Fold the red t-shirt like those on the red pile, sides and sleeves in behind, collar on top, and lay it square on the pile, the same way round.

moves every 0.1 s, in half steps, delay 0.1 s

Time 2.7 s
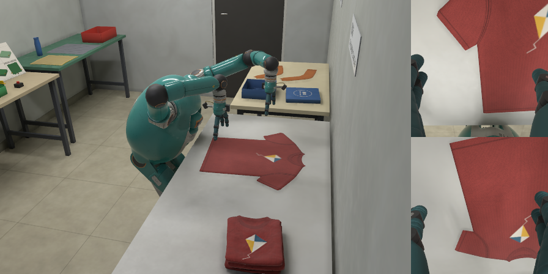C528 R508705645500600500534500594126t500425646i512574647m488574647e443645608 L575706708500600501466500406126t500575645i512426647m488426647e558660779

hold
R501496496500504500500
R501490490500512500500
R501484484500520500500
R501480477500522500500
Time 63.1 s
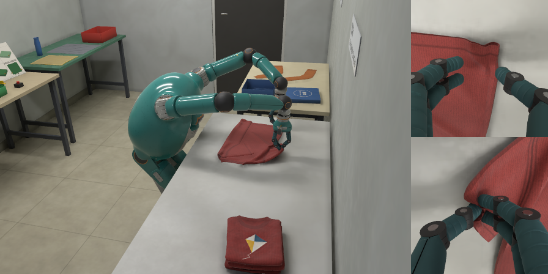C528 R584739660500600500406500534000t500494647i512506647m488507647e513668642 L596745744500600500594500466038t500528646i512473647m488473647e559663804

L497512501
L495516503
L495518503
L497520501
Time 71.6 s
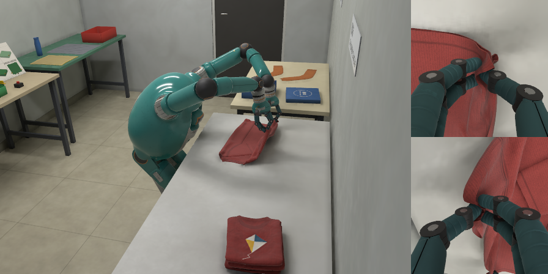C528 R565716668524597492409525533000t500494647i512506647m488507647e493647630 L588742746519598493592479466000t500508645i512495646m488494647e555659816

R458492514498500493500 L487496507497500491500
R460494515 L488496505497500491500
R460500515 L488498505497500491500m500520489
R460506513 L488498505497500491500e490490512
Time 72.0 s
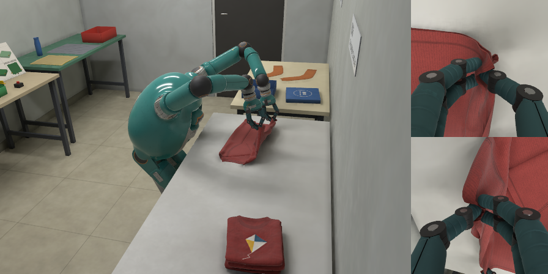C528 R556715672528596490410529533000t500494647i512506647m488507647e488644628 L586740747526596490590472467000t500507645i512495646m488494647e553658820

R460510513e492512485 L487500507497500491500
R460514515 L488500505497500491500
R460520513501500503500 L490500505497500491500
R462522513 L490500505496500492500
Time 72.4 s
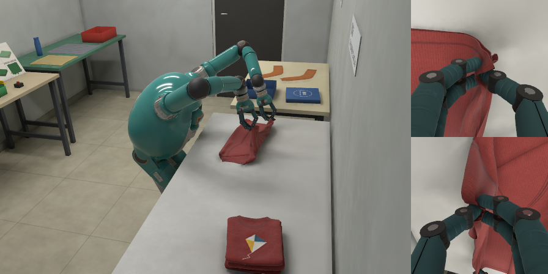C528 R547717675527596490410529533000t500494647i512506647m488507647e485645625 L583740748533594488588465468000t500507645i512495646m488494646e551656822

R462524513501500503500 L491500503496500492500
R464526514 L491502501498500493500
R465532512501500504500 L491504503498500493500
R467536513 L492506504498500493500
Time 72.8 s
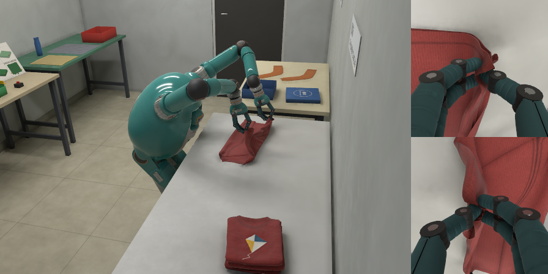C528 R539723678526596491410527533000t500494647i512506647m488507647e485646624 L581740749538591486586459469000t500507645i512495646m488494646e550657824

R469538513 L492508504497500495500
R469540511501500503500 L493508502497500495500
R474538509e510506503 L495508503
R477538507501500503500 L495510503499500496500
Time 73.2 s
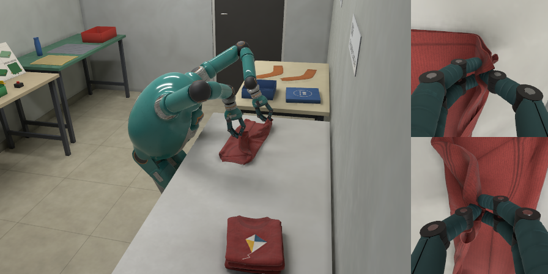C528 R533731681524597491409525533000t500494647i512506647m488507647e487648624 L580742749542589484584455470000t500507645i512495646m488494646e550658826

R481534507501500504500 L496510501
R484534505503500505500 L497508501499500497500
R486532506 L497508501
R486532506501500503500 L497510501501500498500
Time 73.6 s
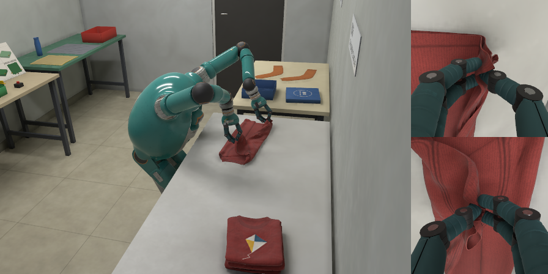C528 R529739682521597492409523533000t500494647i512506647m488507647e489650625 L579744750544588484583453470000t500507645i512495646m488494646e550659826

R491530503501500504500 L497510501
R493528502503500505500 L497510501
R496516501501500503500
R497506501
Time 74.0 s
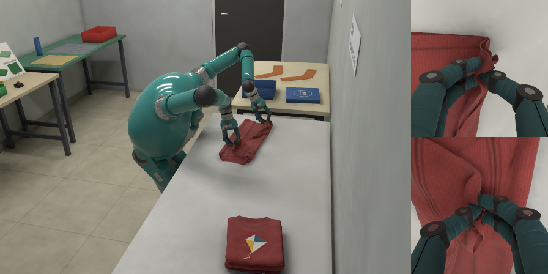C528 R527745683519598493408520534000t500494647i512506647m488507647e492654625 L579746750545588484583453470000t500507645i512495646m488494646e551660826

hold
hold
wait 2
R509484497499500497500e492486500 L503498499
R517466493e485480502 L503496499
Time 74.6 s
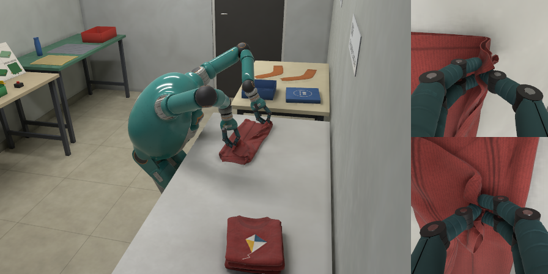C528 R527746683519598493408520533000t500494647i512506647m488507647e493654625 L579746750545588484583453470000t500507645i512495646m488494646e551660826

R521460492499500496500e482480498 L501494498498500499500
R523464493497500495500 L502494501
R524466491497500495500 L502496501
R526468491 L503498499
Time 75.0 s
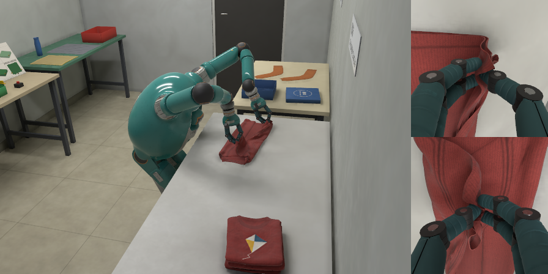C528 R531738681522597492409523533000t500494647i512506647m488507647e489650625 L579745750545588483583452470000t500507645i512495646m488494646e551660826

R530470491499500497500 L503496497
R533470487497500495500 L505496497
R536470486 L505496497
R536474486499500496500 L505496497
